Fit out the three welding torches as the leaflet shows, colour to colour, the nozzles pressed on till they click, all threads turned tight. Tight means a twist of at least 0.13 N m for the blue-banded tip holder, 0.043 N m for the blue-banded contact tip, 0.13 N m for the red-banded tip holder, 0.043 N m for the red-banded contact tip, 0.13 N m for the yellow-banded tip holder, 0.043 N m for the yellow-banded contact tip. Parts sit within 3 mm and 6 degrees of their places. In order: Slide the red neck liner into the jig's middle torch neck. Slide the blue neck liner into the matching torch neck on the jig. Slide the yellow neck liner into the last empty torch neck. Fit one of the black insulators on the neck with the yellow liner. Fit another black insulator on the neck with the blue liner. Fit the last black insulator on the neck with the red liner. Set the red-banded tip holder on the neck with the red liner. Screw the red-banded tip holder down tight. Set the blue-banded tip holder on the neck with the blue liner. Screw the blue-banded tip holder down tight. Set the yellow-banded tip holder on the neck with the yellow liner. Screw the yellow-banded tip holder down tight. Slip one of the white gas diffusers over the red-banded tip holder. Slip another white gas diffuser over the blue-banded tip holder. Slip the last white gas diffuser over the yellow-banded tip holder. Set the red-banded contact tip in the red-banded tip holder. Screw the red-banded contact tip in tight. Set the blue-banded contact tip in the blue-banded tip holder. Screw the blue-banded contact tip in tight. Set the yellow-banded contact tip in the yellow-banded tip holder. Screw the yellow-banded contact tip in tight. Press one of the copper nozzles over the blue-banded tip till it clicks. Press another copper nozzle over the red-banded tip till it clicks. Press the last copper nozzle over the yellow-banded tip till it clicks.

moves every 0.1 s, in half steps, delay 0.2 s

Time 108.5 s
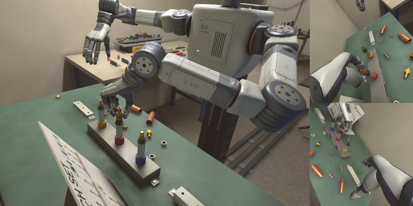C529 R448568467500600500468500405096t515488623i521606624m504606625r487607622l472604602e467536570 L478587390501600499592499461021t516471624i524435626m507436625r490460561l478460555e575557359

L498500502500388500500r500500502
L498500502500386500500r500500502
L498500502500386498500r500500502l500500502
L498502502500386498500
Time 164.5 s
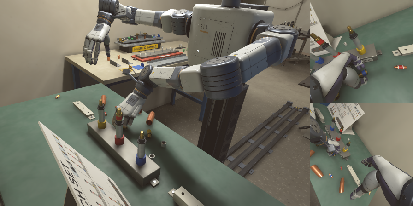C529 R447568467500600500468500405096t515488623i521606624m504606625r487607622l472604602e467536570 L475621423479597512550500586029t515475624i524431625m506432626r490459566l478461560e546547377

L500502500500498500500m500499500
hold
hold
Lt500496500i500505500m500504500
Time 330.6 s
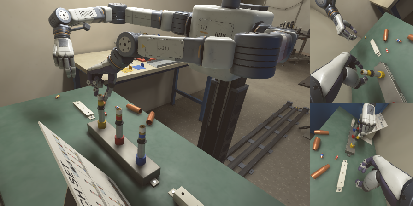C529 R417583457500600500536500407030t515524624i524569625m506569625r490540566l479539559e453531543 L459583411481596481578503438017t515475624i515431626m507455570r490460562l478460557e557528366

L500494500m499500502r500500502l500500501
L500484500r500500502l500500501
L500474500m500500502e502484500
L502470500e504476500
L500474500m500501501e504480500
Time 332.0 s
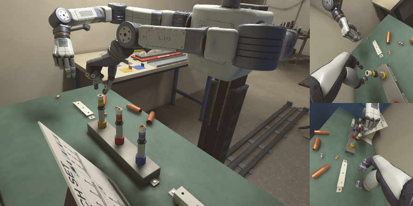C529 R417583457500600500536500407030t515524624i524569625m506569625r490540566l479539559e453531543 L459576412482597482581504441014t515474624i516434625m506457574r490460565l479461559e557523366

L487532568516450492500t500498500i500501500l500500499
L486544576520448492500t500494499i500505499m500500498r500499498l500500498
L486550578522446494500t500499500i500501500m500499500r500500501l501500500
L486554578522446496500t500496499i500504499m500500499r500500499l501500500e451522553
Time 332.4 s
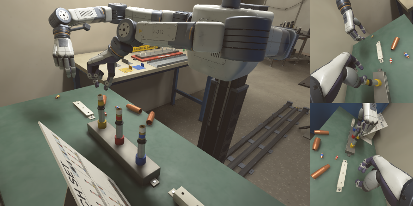C529 R417583457500600500536500407030t515524624i524569625m506569625r490540566l479539559e453531543 L457579422493599487594503466011t515472624i516435625m506457574r490460566l479461559e551521372

L487556572520448498500t499503501i499496501m500500502r500500502l500500502e455544551
Re500506502 L491564560520446500500e467582539
L495574544522446504500r500500501e481612528
L496582522520448506500e496628524
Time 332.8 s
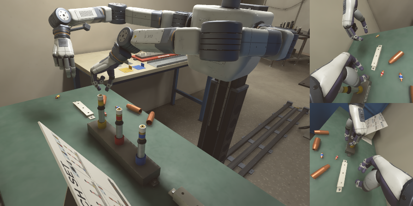C529 R417583457500600500536500407030t515524624i524569625m506569625r490540566l479539559e453531543 L455590438499600501600501503006t515468623i516438624m506457573r490460565l479461559e541527383

L500590508518452506500t500501500e511640526
L502582502514460506500
L502568500510470504500
L500544500506482504500
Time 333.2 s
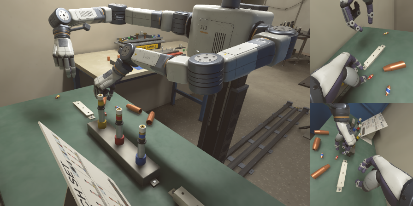C529 R417583457500600500536500407030t515524624i524569625m506569625r490540566l479539559e453532543 L454606445493599514592501539011t515471624i515435625m506457574r490460566l478461560e539553388

L500526500
L500510500
L502504500500500500500
hold
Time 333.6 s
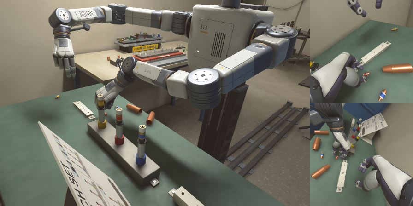C529 R417583457500600500536500407030t515524624i524569625m506569625r490540566l479539559e453532543 L454616445489598518585500552011t515472624i515435625m506457574r490460566l478461560e541562391

L500500500
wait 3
L500504500
L500510500e504518506
L500518500e508528508
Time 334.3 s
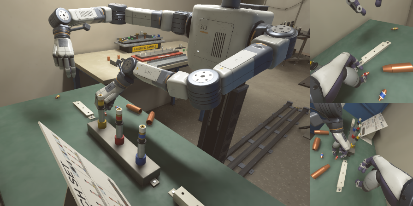C529 R417583457500600500536500407030t515524624i524569625m506569625r490540566l479539559e453532543 L454617445489598518585500552011t515472624i515435625m506457574r490460566l478461560e541562391

L500522500e508530510
L498520500
L500514502
L500508500500498500500
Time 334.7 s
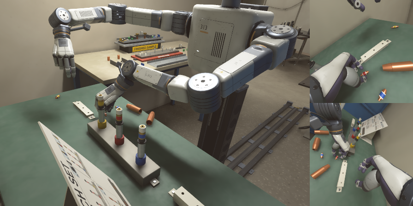C529 R417583457500600500536500407030t515524624i524569625m506569625r490540566l479539559e453531543 L454620445489598518585500552011t515472624i515435625m506457574r490460566l478461560e542567392

hold
hold
hold
Lt500495500i500504500
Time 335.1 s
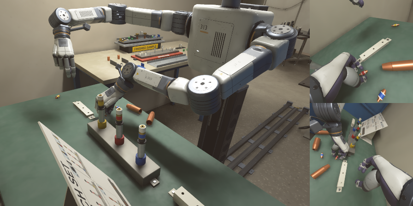C529 R417583457500600500536500407030t515524624i524569625m506569625r490540566l479539559e453531543 L454622445489598518585500553011t515472624i515435625m506457574r490460566l478461560e542568393

hold
Li500504500
Lt500496500i500504500
Lt500496500i500504500
Lt500496500i500505500
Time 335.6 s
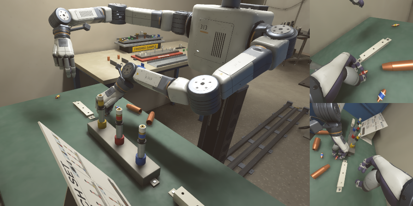C529 R417583457500600500536500407030t515524624i524569625m506569625r490540566l479539559e453531543 L454622445489598518585500553004t515467624i515439625m506457574r490460566l478461560e542568393

Lt500496500i501505500
Lt500497499i500503499r500500499
Lt501493497i501507497m500500498r500500498l500500498
Lt501489496i502511496m500500497r500500497l501500497
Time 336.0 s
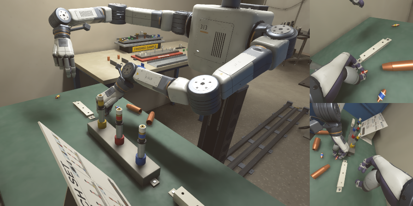C529 R417583457500600500536500407030t515524624i524569625m506569625r490540566l479539559e453531543 L454622445489598518585500553000t515464625i516442626m506457574r490460566l478461560e542568393

Lr500500497
Lm500500497r500500497l501499497
Lm500500497r500500497
Lm500500497r500500497l500500498
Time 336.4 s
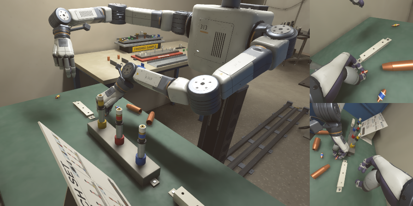C529 R417583457500600500536500407030t515524624i524569625m506569625r490540566l479539559e453531543 L454622445489598518585500553000t515463624i516443625m506457572r490460563l479461557e542568393

Lm500500497r500500497l500500498
L500496500
L500490500502500500500m500500497r500499497l500499498
L500470500506496504500
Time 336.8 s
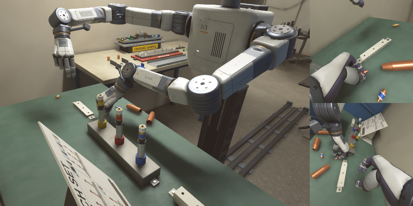C529 R417583457500600500536500407030t515524624i524569625m506569625r490540566l479539559e453531543 L454622445489598518585500553000t515463624i516443625m507456568r490460560l479460554e542568393

L502448498512492508500m500500497l500499498
L504422496522486516500m500500497r499499498
L506402492532478523500e525498461
L512392484539474529500e537504453
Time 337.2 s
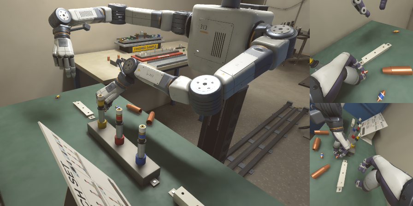C529 R417583457500600500536500407030t515524624i524569625m506569625r490540566l479539559e453531543 L454614445484596523583500556000t515463624i516443625m507456565r490459557l478459552e543567391

L519396468541472535500t502489496m500499499r500498499l500499499e551516449
L531414445539470537500e571534447
L542432423539470539500e591544444
L550444407537470543500e607550446
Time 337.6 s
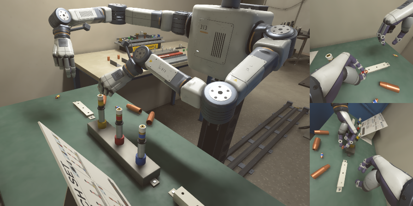C529 R417583457501600500536500407030t515524624i524569625m506569625r490540566l479539559e453532543 L456593441458581542571500570000t515463624i516443625m507456563r490457556l478458551e550568382

L556452397535468545500e619554456
L556456397531468545500e621556470
L556456395529468547500e620556486
L556460397525470552500e616556500
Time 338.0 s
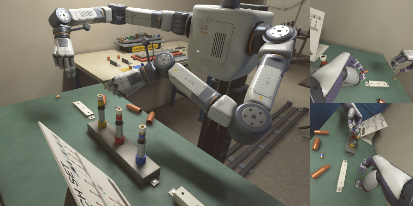C529 R417583457500600500536500407030t515524624i524569625m506569625r490540566l479539559e453532543 L465580422428552546554499584000t515463624i516443625m507455563r490457556l478458551e571578371

L554462399523470552500e606556516
L548476407521470554500
L538498423517470554500e576598591
L529528443513472548500e557616635
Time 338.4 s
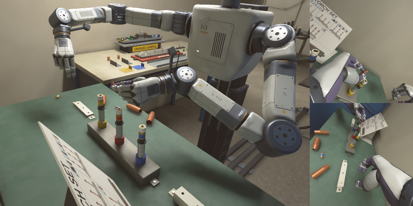C529 R417583457500600500536500407030t515524624i524569625m506569625r490540566l479539559e453532543 L475569401408516535535499594000t515463624i516443625m507455563r490457556l478458551e594588370

L517548468509476540500e537608661
L508554486507482528500e519580650
L502546496504490514500e506548612
L500530500502494506500e501526566
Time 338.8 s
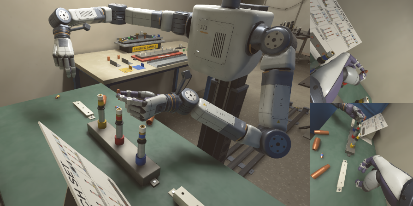C529 R417583457500600500536500407030t515524624i524569625m506569625r490540566l479539559e453532543 L480573390403484518518500598000t515463624i516443625m507455563r490457556l478458551e606608392

Le499510530
hold
hold
hold
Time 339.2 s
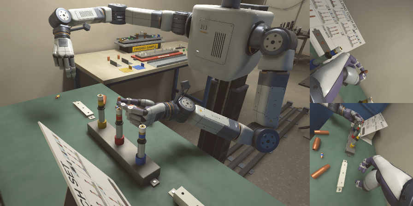C529 R417583457500600500536500407030t515524624i524569625m506569625r490540566l479539559e453532543 L480578390403479514515499599000t515463624i516443625m507455563r490457556l478458551e607615407

hold
L500502500
L500502500502500500500e498506516
L500504502504500500500t502490497i501511496e498508524
L500504502506500500500e498506524
L500506502506500500500e500504516
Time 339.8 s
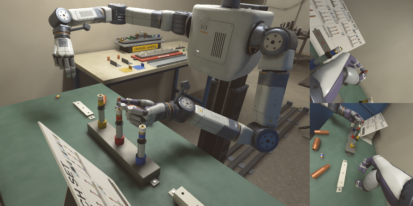C529 R417583457500600500536500407030t515524624i524569625m506569625r490540566l479539559e453532543 L480578390403479514515499599000t515463624i516443625m507455563r490457556l478458551e607615409

L500508500e500502512
L500512500
L500512500
L500510500
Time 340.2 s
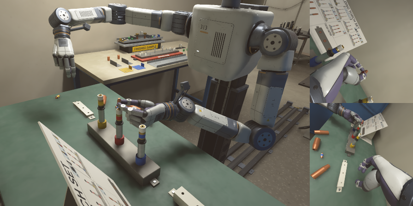C529 R417583457500600500536500407030t515524624i524569625m506569625r490540566l479539559e453532543 L480580390403479514515495599000t515463624i516443625m507455563r490457556l478458551e607616413

L500508500
hold
hold
hold
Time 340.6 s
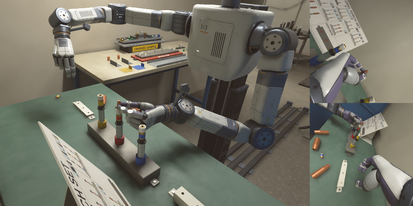C529 R417583457500600500536500407030t515524624i524569625m506569625r490540566l479539559e453531543 L480581390403479513515495599000t516463624i516443625m507455563r490457556l478458551e607616414

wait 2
Lt501492497i501508497
Lt500504502i500493502m499503511r500500501
Lt499521503i502473503m498494539r500501502l500501501
Lt499536502i505460501m497462558r500502506l500500503
Lt500540499i506466499m499439549r500501506l501502506
Lt500529497i506475496m501445524r500501504l501502507
